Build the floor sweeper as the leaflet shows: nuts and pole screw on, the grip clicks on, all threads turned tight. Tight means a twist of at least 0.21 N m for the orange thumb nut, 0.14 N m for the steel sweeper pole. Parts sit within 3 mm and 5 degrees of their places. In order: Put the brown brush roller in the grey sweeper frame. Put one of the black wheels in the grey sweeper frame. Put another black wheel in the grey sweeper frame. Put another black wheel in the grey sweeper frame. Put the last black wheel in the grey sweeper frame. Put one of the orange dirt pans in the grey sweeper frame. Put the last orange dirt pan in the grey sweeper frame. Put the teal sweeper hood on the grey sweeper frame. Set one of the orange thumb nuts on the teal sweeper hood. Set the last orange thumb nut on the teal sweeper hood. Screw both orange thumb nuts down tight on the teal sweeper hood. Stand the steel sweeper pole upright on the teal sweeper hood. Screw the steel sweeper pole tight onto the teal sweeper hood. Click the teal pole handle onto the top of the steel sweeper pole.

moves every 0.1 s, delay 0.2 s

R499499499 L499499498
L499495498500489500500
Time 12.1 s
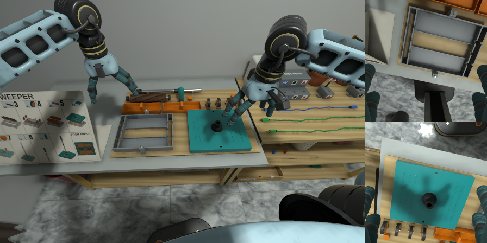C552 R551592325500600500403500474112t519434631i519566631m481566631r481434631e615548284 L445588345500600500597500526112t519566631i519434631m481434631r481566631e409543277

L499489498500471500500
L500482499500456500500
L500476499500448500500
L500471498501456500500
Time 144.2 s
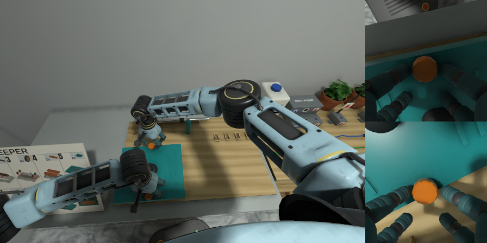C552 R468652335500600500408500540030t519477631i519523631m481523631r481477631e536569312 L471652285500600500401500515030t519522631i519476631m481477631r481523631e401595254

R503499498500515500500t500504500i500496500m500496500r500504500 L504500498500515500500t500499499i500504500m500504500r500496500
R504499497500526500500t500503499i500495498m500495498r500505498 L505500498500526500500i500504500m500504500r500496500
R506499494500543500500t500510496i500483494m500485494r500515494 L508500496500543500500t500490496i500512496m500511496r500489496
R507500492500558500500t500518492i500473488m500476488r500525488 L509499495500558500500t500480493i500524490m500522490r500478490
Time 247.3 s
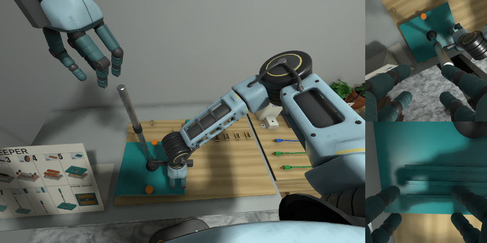C552 R497650298499600500497500600058t519462631i519537631m481540632r481460632e560554317 L459545312501600499591499459034t519525631i519475631m481475631r481525631e407514262

R543486556500530500500 L450499533501500501500e502502502
R536486563500530499500 L457506528e501505504
R525486567500530499500 L466512521
R510486570500530499500 L478512512
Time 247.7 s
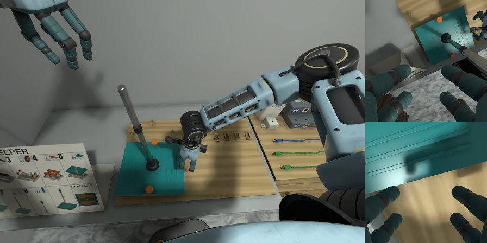C552 R510644314499600500530500595058t519463631i519537631m481538631r481462631e576550314 L442543324501600499591499459034t519525631i519475631m481475631r481525631e406514261

R498488569500530499500
R490490564500530500500 L496502501
R487493557501529500500
R488502545501523500500
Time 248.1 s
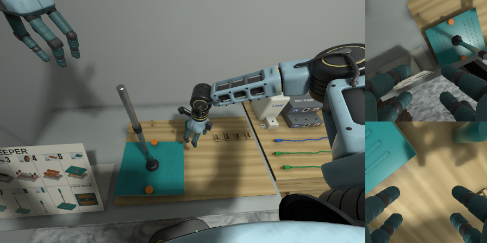C552 R515639337500600499562501579058t519463631i519537631m481538631r481462631e580549313 L433546330500600500591499459034t519525631i519475631m481475631r481525631e406516262

R490510533502515500500
R493511518501508500500
hold
hold
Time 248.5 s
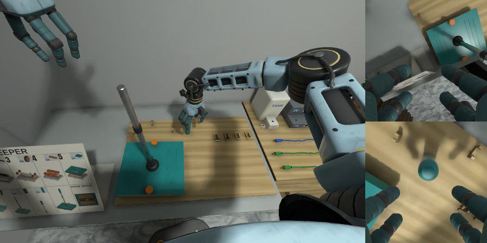C552 R512639355500600499582501558058t519463631i519537631m481538631r481462631e571553316 L433546330500600500591500459034t519525631i519475631m481475631r481525631e406516262

hold
hold
hold
hold
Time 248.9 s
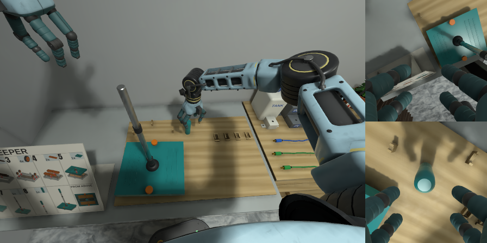C552 R511641357500600499583501555058t519463631i519537631m481538631r481462631e569554316 L433546330500600500591500459034t519525631i519475631m481475631r481525631e406516262

R499513500t500505500i500495500m500495500r500505500e492506501
R499526500e488511501
R499535499t500505500i500495500m500495500r500505500e486519501
R499535499501500500500t500505500i500495500m500495500r500505500
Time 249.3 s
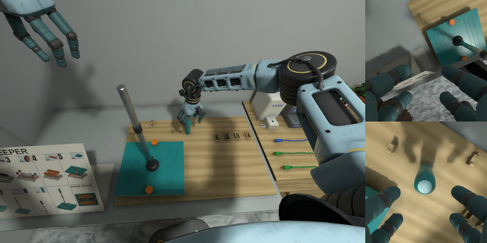C552 R511642357500600500583501555057t519463631i519536631m481537631r481463631e568554316 L433546330500600500591500459034t519525631i519475631m481475631r481525631e406516262

R500533499t500505500i500495500m500495500r500505500
R500530499t500505500i500495500m500495500r500505500
R501526499t500505500i500495500m500495500r500505500
R500523498t500505500i500495500m500495500r500505500
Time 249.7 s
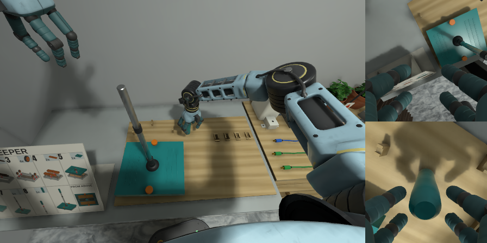C552 R510655357500600500583500555043t519471631i519530631m481530631r481470631e564561316 L433546330500600500591500459034t519525631i519475631m481475631r481525631e406516262

R500518498t500505500i500495500m500495500r500505500
R500514499t500505500i500495500m500495500r500505500
R500508499t500504500i500495500m500495500r500505500
Rt500504500i500495500m500495500r500505500
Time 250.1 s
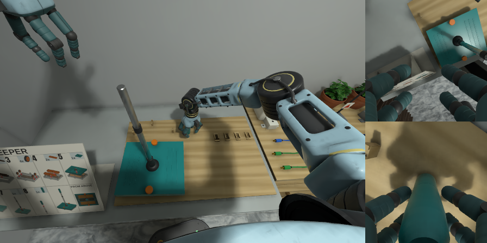C552 R510663357500600500583500555032t519477631i519524631m481525631r481475631e561566316 L433546330500600500591500459034t519525631i519475631m481475631r481525631e406516262

Rt500504500i500495500m500495500r500505500
Rt500499500i500501500m500495500r500505500
Rt500499500i500501500m500495500r500505500
Rm500495500r500505500
